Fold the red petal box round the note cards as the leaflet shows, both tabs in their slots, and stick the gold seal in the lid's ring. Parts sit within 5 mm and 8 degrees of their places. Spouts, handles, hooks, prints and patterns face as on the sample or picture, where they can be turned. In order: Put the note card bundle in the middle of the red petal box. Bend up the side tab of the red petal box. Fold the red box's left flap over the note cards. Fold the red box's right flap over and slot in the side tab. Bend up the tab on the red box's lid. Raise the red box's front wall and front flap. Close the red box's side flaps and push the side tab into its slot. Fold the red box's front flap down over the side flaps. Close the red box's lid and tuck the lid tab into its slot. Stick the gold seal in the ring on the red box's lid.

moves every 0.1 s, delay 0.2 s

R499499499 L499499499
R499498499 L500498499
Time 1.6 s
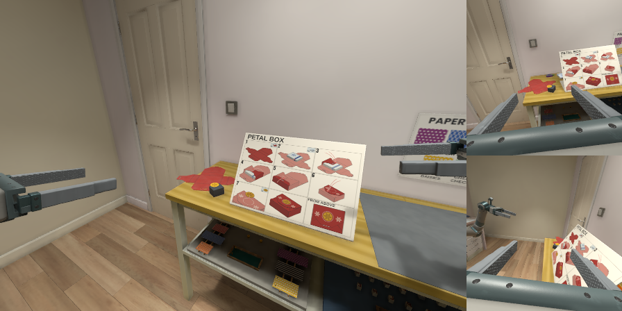C519 R587532344412518544545504589128e660571249 L419545346546521586589498454128e355602255 E477519

R499494499e500495501 L500494499e500496500
R500489498e500490500 L500489498e500491500
R500483498e500484500 L499483498e500485499
R500478498e500478500 L499478498e500480499
R499472499e500474501 L499473499e500474500
R499467499e500470502 L499468499e500470502
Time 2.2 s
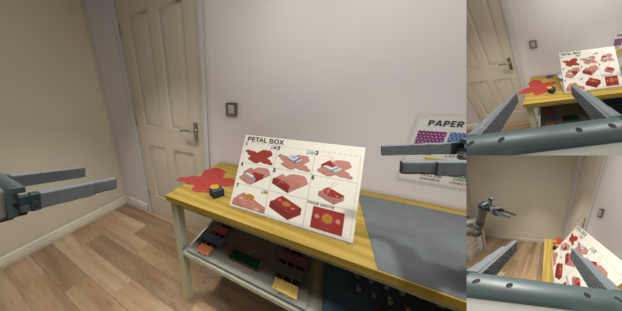C519 R587531344412518544545504589128e660572249 L419545346546521586589498454128e355603256 E477519

R499464499e501468503 L500465499e499467503
R499467498e500470503 L500467498e500469502
R499470498e500471501 L500469498e500471501
R500470498e500471501 L499470498e500472500
R500471499e500472500 L499472499e500473499
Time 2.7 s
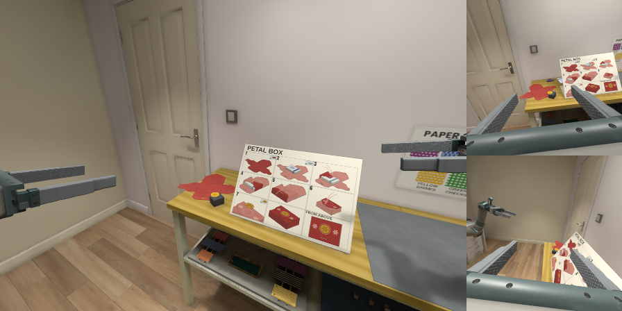C519 R587530344412518544545504589128e660571250 L419544346546521586589498454128e355602256 E477519

R500470499e500471501 L499472499e500473499
R499471499e500471501 L499472499e500473500
R499471498e500472501 L499472499e500473500
R499473498e500473500 L499472498e500474500
R499472498e500473501 L500472498e500473500
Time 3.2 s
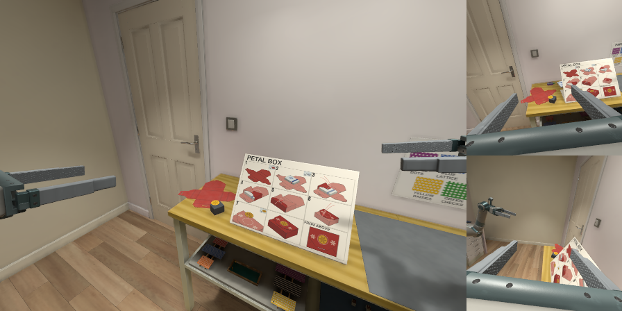C519 R587530344412518544545504589128e660571250 L419544346546521586589498454128e355602256 E477519

R500473499e500473500 L500472498e500474500
R500471499e500473501 L500472499e500473500
R500471499e500472501 L499471499e500473500
R499470498e500472501 L499471499e500473500
R499472498e500473500 L499472498e501474500
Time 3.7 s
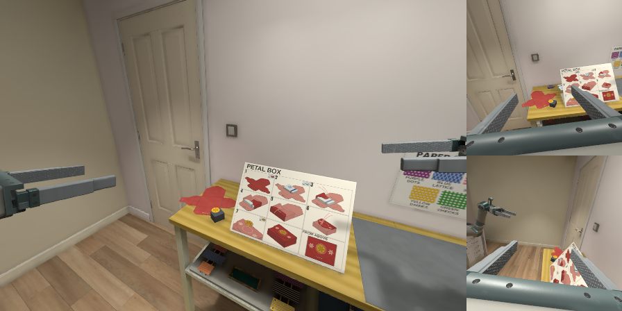C519 R587530344412518544545504589128e660571249 L419544346546521586589498454128e355602256 E477519

R499471498e500472500 L499472498e501474500
R499471498e500471500 L499471498e500473500
R499472498e500472500 L500472499e500473500
R499472498e500472500 L500472499e500473500
R499471499e500472501 L499472498e500473500
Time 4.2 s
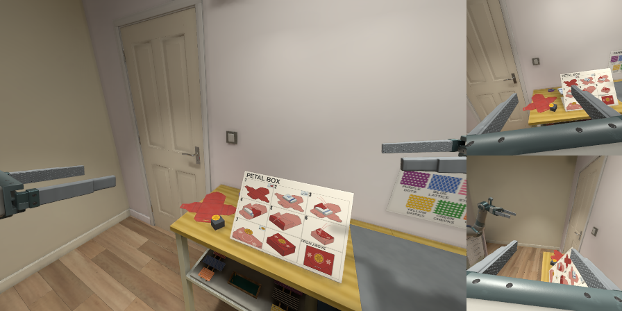C519 R587530344412518544545504589128e660572249 L419544346546521586589498454128e355602256 E477519

R500471499e500473501 L499472498e500474500
R500473498e500474501 L499474498e500475499
R499477498e500476499 L499477498e501478498
R499482498e500479498 L500482498e501482497
R499488498e500486498 L500488498e501488498
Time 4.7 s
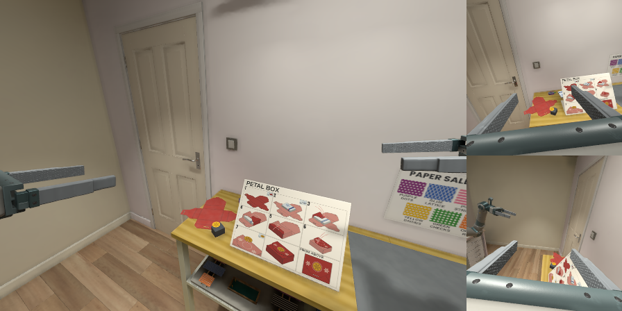C519 R587530344412518544545504589128e660571249 L419544346546521586589498454128e355602256 E477519

hold
hold
L499498499
hold
hold
hold
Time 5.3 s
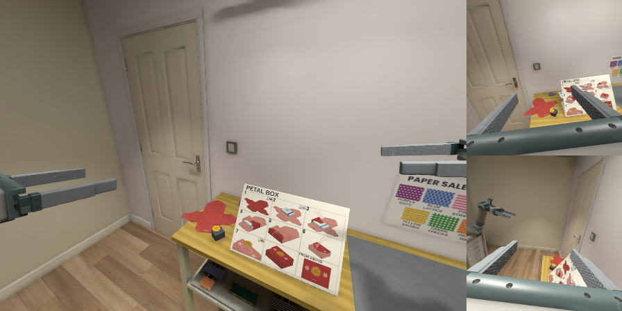C519 R587532344412518544545504589128e660571248 L419546346546521586589498454128e355602255 E477519

R492503501500500499500 L497508497499499500500
R483510505499501497500 L495520497497498501495
R469519510498501495500 L491539496494496502500
R458526514497502494497 L487553495492494503490
R450532516496502493500 L485563494490493504500
R447534517496503493500 L484568494489492504488
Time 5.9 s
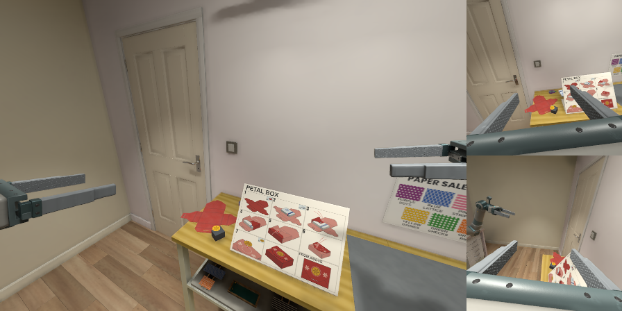C519 R582535346413521544546504589128e660570249 L417551346544524587589497455123e355605252 E477519

R446535517496503492500 L484570494489492504500
R446535518496503492496 L484571494489492504489
R446535518496503492500e498475542 L484571494489492504500
R446535518496503492500e496478549 L484571494489492504489
R446535518496503492500e493482557 L484571494488492504500
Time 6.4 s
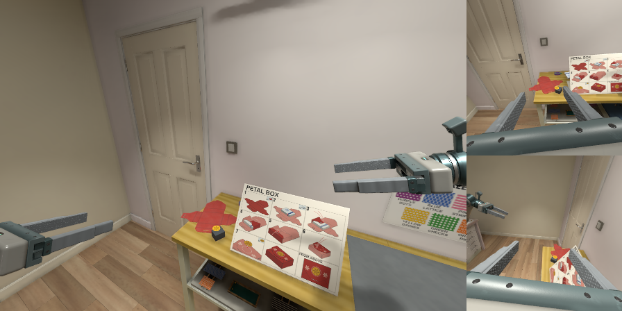C519 R561549354417532546549504587121e661561258 L411579344533538586594496466090e355615239 E477519

R447535519496503492496e490491565 L484570494488493504488
R447535519496502492500 L484570494488493504500
R447535519497503493500 L485570494489493505489
R446535518497503493500 L485569494489492505500
R447534518497503493497 L486566494490492504489
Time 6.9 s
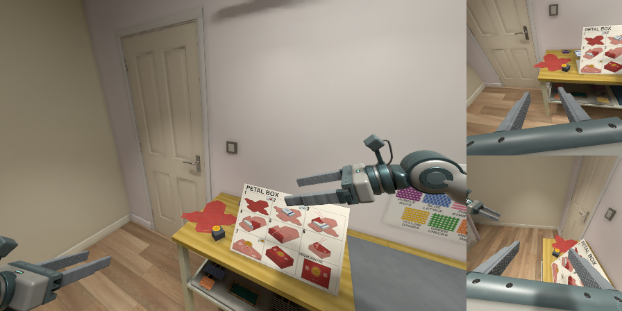C519 R539564362423545546553504585117e658554282 L405608342521554582597497477067e358624228 E477519

R447533519496503492500 L488555494491493503500
R447534519496503492500 L491541495493495502495
R447534519496503492500 L494523497
R447535518496503492496 L497511498498499501500
R448534518496503492500
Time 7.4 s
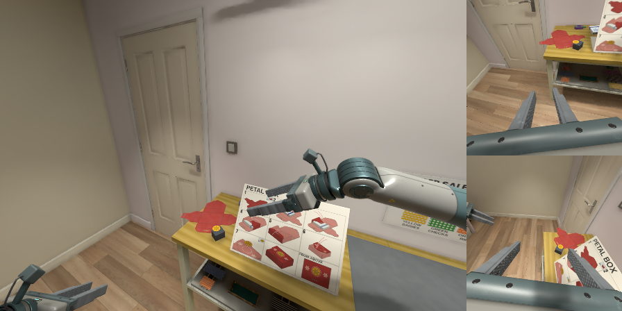C519 R517579369430555546556502583114e643563315 L400634340511565575599499487040e362631222 E477519

R450533517497503492497
R458527514497503494500e449515542
R468521510498502495500
R482511505
hold
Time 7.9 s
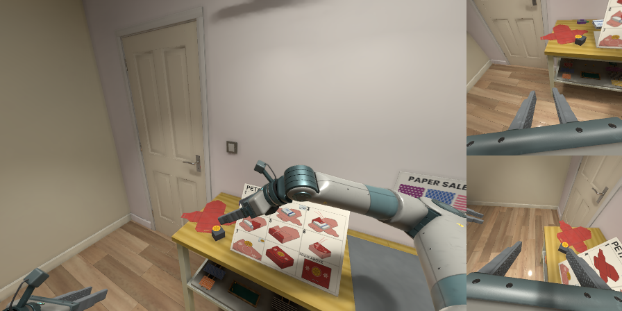C519 R496594377439565545559500580107e619572340 L399637340509567574599500488040e363631221 E477519

R498500499
R500499499
hold
hold
hold
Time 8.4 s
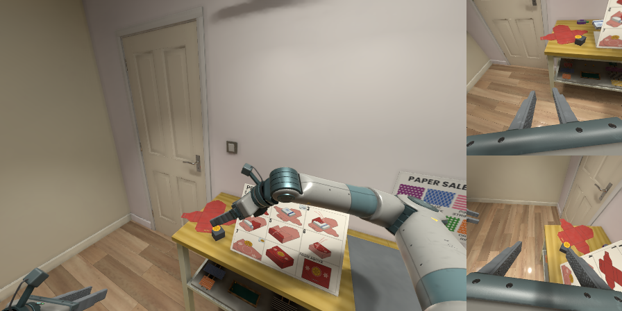C519 R491596378441567545560500580107e613573344 L399636340509567574599500487040e363631221 E477519

hold
R501498498 L500498498
hold
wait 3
Le495494500
L501499499e485481499
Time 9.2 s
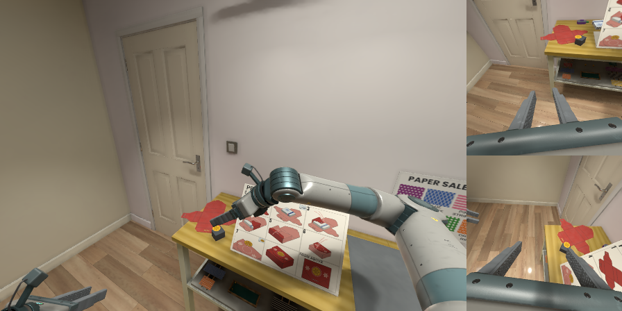C519 R491596378441567545560500580107e613573344 L399636340509567574599500487040e363631221 E477519

Le476469498
Le472462498
L500499499e473460498
Le475460499
Le478461501
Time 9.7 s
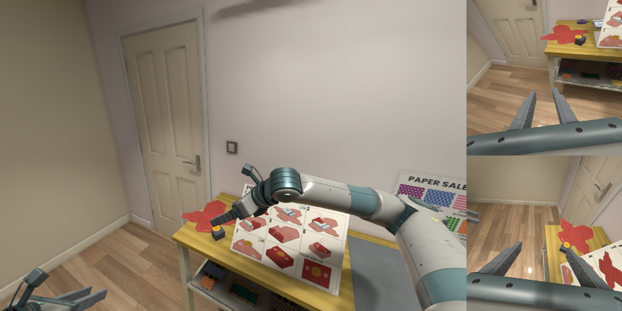C519 R491596378441567545560500580107e613573344 L399636340509567574599500488040e356623220 E477519

Le480462502
Le482463503
Le484463504
Le486465505
Le487466505
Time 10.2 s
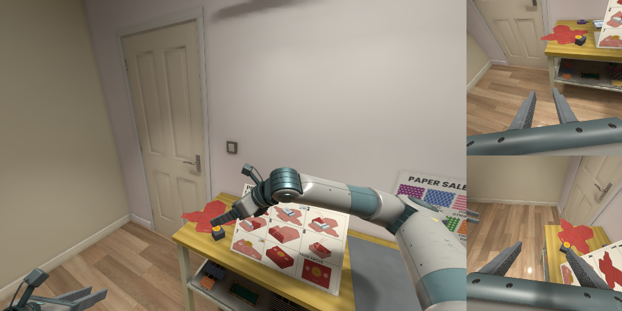C519 R491596378441567545560500580107e613573344 L399636340509567574599500488040e347607220 E477519

Le489467506
Le490468506
Le492469507
Le494476506
hold
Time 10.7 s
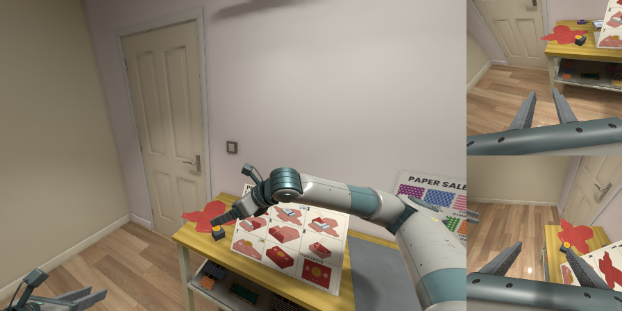C519 R491596378441567545560500580107e613573344 L399636340509567574599500488040e342593222 E477519

hold
hold
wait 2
Re502491500
Re502483500
Re505475499
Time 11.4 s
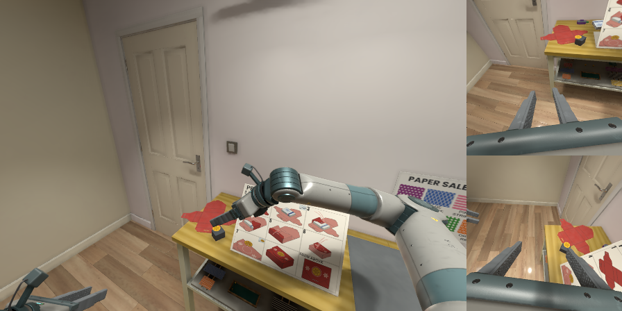C519 R491596378441567545560500580107e613573344 L399636340509567574599500487040e340587223 E477519

Re503473499
Re503473499
Re503473498 Le500500501
Re502473498
Re502475498 L500499499
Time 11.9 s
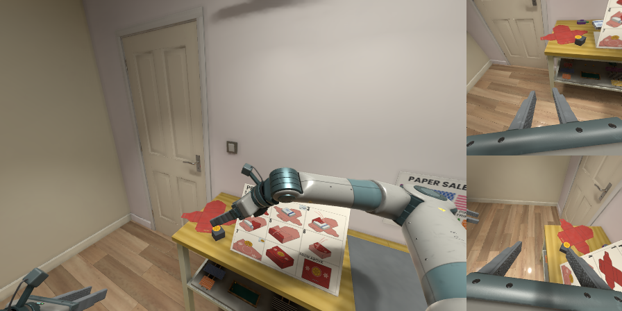C519 R491596378441567545560500580107e615564343 L399636340509567574599500487040e340587223 E477519

Re501475498
Re500475498
Re499474498
Re498474498
Re496474498
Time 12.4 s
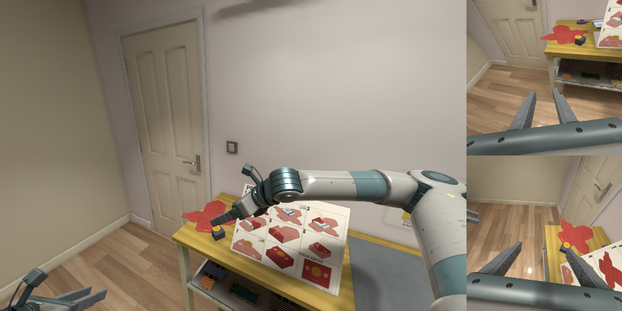C519 R491596378441567545560500580107e616554342 L399636340509567574599500487040e340587223 E477519

Re496476498
hold
hold
hold
hold
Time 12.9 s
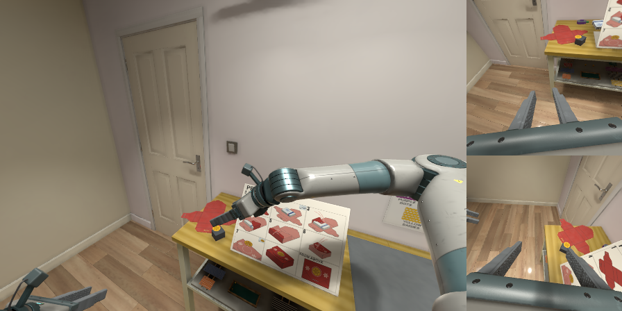C519 R491596378441567545560500580107e616544341 L399636340509567574599500487040e340587223 E477519

hold
B504500500
B510500499
B517500498
B523500497
B529499496
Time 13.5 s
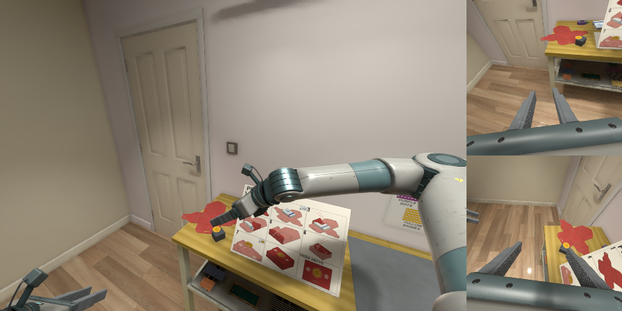C519 R491596379441567545560499580107e616543342 L399636340509567574599500488040e340587223 E477519

B535499495
B541499495
B546499494
B551499494
B555499493
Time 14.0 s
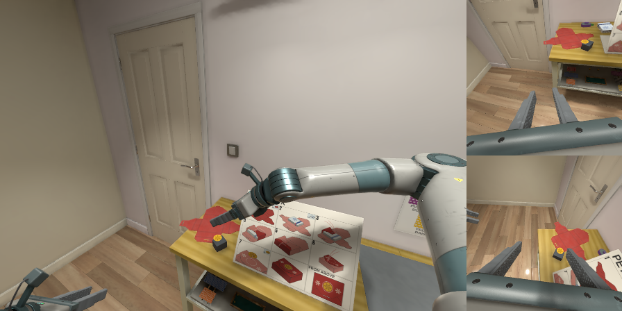C519 R491596379441567545560500580107e616543340 L399636340509567574599500487040e341587221 E477519

B558499493
B561499492
B563499492
B564499492
B565498492
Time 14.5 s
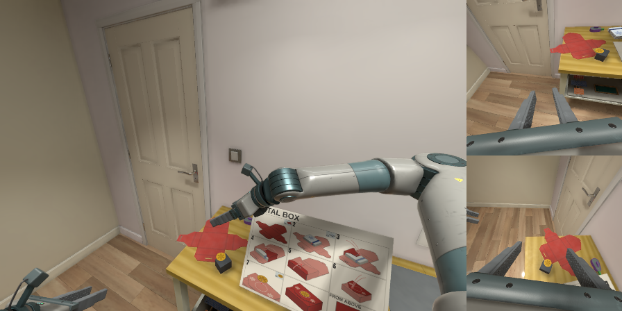C519 R491596379441567545560500580107e616543339 L399636340509567574599500487040e342587220 E477519

B565498492
B564499492
B563499492
B561499492
B558499492
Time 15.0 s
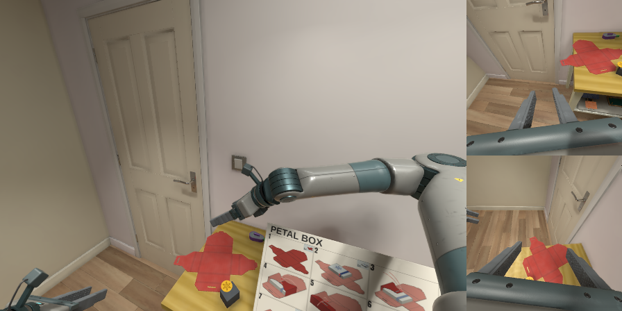C519 R491596378441567545560500580107e617543338 L399636339509567574599500487040e342587219 E477519

B554499493
B550499494
B546499494
B541499495
B535499495
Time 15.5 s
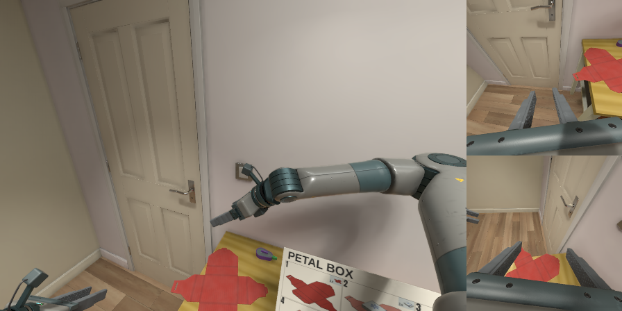C519 R491596378441567545560500580107e617543338 L399636339509567574599500487040e341587220 E477519

B528499497
B522500497
B516500498
B510500498
hold
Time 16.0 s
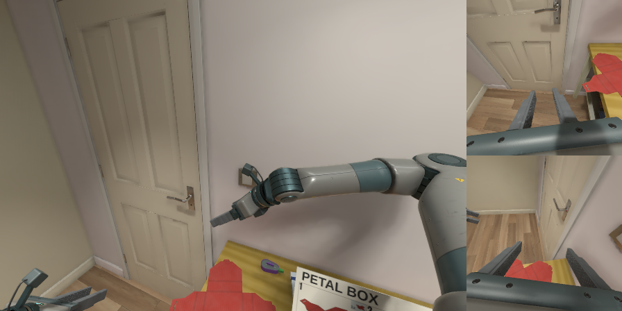C519 R492596378441567545560500580107e616543340 L399636339509567574599500487040e341587221 E477519

hold
hold
E500505
E500527
E501559
